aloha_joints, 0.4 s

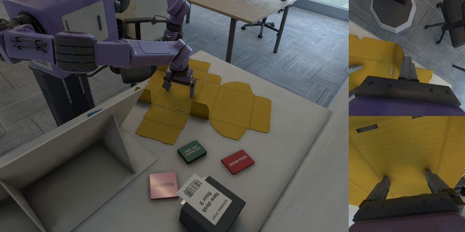R joints 103 7 68 83 -47 -66 -12, 474 100 18, -4 29 -96, -99 -14 0, 94. L joints 164 41 12 134 -29 -70 68, 332 248 76, -17 -2 -99, -15 99 1, 0. Torso joints 648. Base. Camera 775 -587 596, -30 65 -70, 88 47 5
[2.863, 0.721, 0.211, 2.340, -0.514, -1.226, 1.194, 0.00, 1.793, 0.120, 1.179, 1.457, -0.824, -1.152, -0.216, 1.00, 0.648, 0.000, 0.000, 0.000]

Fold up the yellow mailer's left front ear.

[2.657, 0.564, 0.436, 2.280, -0.481, -1.105, 1.284, 0.00, 1.777, 0.114, 1.170, 1.451, -0.838, -1.138, -0.222, 1.00, 0.647, 0.000, 0.000, 0.000]
